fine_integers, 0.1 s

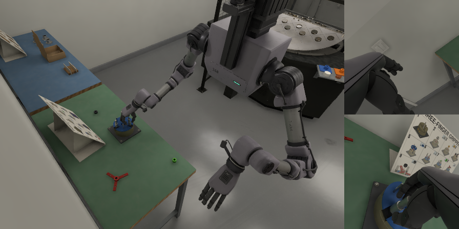R 356 -458 110, 3 0 -100, 93 -38 3, 29, tips 14 24 124, 22 68 125, 5 69 125, -12 41 62, -27 38 56. L 440 270 409, 0 0 -100, -100 0 0, 96, tips 15 12 123, 26 -105 124, 5 -106 125, -16 -106 122, -40 -102 103. Base. Camera 825 395 1193, -49 -48 -72, -74 68 5
35570,-45814,10964,25927,17407,314,2876,1375,2444,12393,2232,6767,12527,500,6873,12468,-1152,4139,6155,-2727,3834,5577,44045,26982,40937,22207,-22213,1,9600,1503,1199,12308,2592,-10543,12444,500,-10619,12530,-1612,-10633,12168,-3972,-10202,10318,0,0,0

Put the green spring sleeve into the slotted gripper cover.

35510,-45895,13364,25923,17412,299,2752,1516,2551,12395,2258,6780,12526,500,6828,12463,-1152,4040,6555,-2744,3792,5818,44016,26950,40953,22207,-22212,2,9600,1499,1198,12308,2592,-10543,12444,500,-10619,12530,-1612,-10633,12168,-3972,-10202,10318,1,-3,-1
